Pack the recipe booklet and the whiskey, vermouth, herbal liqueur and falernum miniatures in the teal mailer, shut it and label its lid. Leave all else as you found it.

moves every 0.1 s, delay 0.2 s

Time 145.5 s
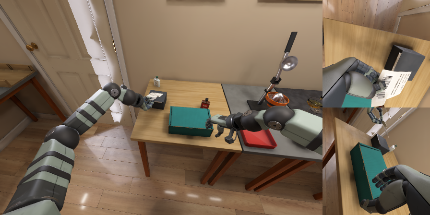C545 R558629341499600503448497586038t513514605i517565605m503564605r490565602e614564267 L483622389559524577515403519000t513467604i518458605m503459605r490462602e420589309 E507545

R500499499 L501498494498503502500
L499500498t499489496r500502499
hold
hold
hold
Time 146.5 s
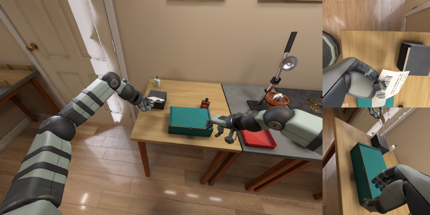C545 R558629341499600503448497586036t513515605i517564605m503563605r490564602e614564267 L484621384565533569524406523000t513467604i518458605m503459605r490462602e421584309 E507545

B503501499
B510502494
B520505488
B531507481
B540509476
Lt498489496r501502499 B547510473
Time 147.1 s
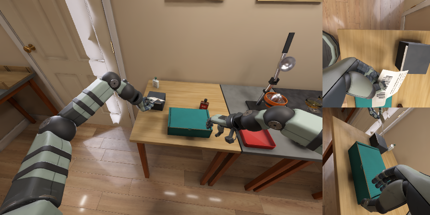C545 R558629342499600503448497586036t513515605i517564605m503563605r490564602e614564270 L484620385565533569524405522000t513467604i518458605m503459605r490462602e422584314 E507545

B549511471
B549511471
B545510473
B540509477
B532507481
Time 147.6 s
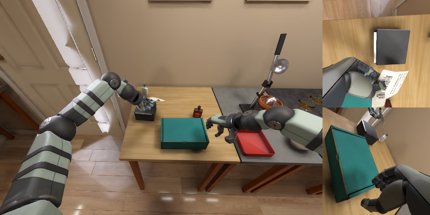C545 R558629341499600502448497586036t513515605i517564605m503563605r490564602e614564266 L484621384565533569524406523000t513467604i518457605m503459605r490462602e421584309 E507545

B523505486
B511503493
hold
R499498496
hold
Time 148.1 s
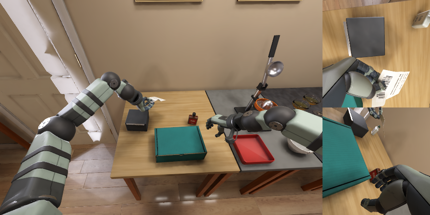C545 R558629340499600502448497586036t513515605i517564605m503563605r490564602e614563264 L484621383565533569524406523000t513467604i518457605m503459605r490462602e420584307 E507545

hold
hold
hold
hold
hold
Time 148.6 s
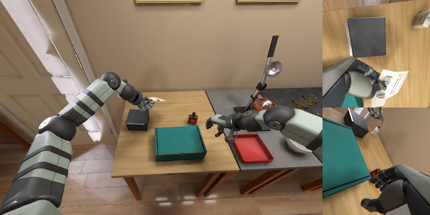C545 R558629341499600502448497586036t513515605i517564605m503563605r490564602e614564267 L484621384565533569524406523000t513467604i518457605m503459605r490462602e421584309 E507545

hold
hold
R491500501 L502499495498507502500i499506498r500503498
R482500502 L506498489496514506500e508481504
R475499502 L511495479492519510500e516468507
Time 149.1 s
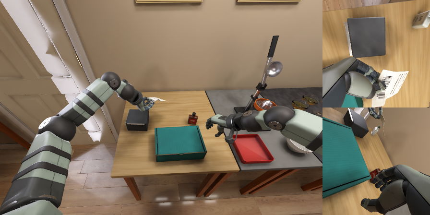C545 R558629341499600503448497586036t513515605i517564605m503563605r490564602e614564267 L484620384565533569524406523000t513467604i518457605m503459605r490462602e421584310 E507545

R473499502 L516494471489522514500e527459508
R474500502 L521491465487523516500e538456507
R479499502 L524489462486524517500e548451503
R488499501 L525485459485524514500e553451498
R495499499 L524480459485524509500e550454492
